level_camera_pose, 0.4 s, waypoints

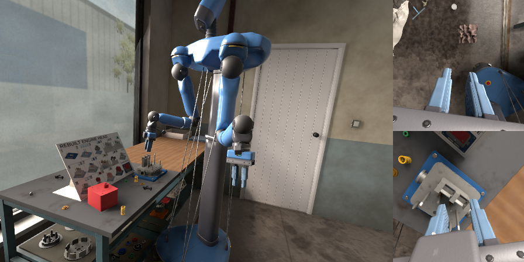R -303 356 1211, -15 99 1, -51 -8 86, 35. L 187 300 659, 2 98 -18, -84 11 53, 24. Base. Camera 527, 1 17 99, 100 -8 0
R424589553485599501449492586035 L547575415502598482416511553024 B500500500

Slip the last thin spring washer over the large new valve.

R403593559490598516468482593035 L546575415503598482416512553024 B499500500
